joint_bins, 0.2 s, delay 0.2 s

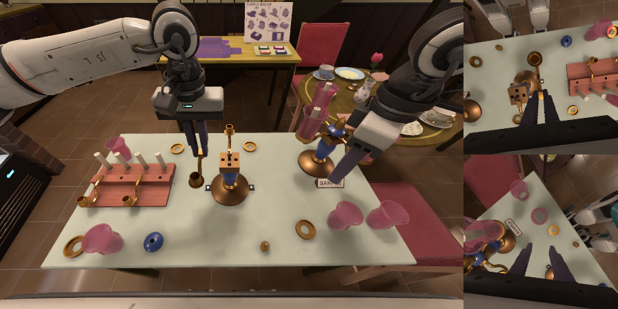R joints 101 62 -88 122 -79 97 -163, 370 -253 227, 0 0 -100, -71 71 0, 45. L joints 94 26 -82 100 -85 99 -105, 436 82 222, 0 0 -100, -1 100 0, 13. Torso joints 346. Base. Head 0 50. Camera 147 0 551, 64 0 -77, 0 -100 0

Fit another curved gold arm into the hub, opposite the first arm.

128 128 128 128 128 128 128 89 128 114 123 121 127 123 134 0 128 128 128 128 128 128
